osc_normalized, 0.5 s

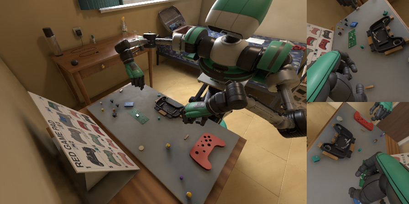R 508 -283 116, 0 0 -100, 18 98 0, 16, tips 15 25 125, 15 68 125, 6 44 75, -9 40 66, -22 39 59. L 532 70 110, -1 0 -100, -25 97 0, 15, tips 17 -25 107, 17 -68 107, 6 -44 74, -10 -40 66, -21 -39 60. Base. Camera 913 213 564, -54 -52 -67, -68 73 -2

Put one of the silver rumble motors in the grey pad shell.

[0.000, 0.000, 0.000, 0.000, 0.000, 0.000, 0.67, 0.000, 0.000, 0.000, 0.000, 0.000, 0.000, 0.000, 0.000, 0.000, 0.000, 0.000, 0.000, 0.000, 0.000, 0.000, 0.537, -0.129, -0.211, -0.001, -0.010, 0.539, 0.67, 0.000, 0.000, 0.000, 0.000, 0.000, 0.000, 0.000, 0.000, 0.000, 0.000, 0.000, 0.000, 0.000, 0.000, 0.000, 0.000, 0.000, 0.000]
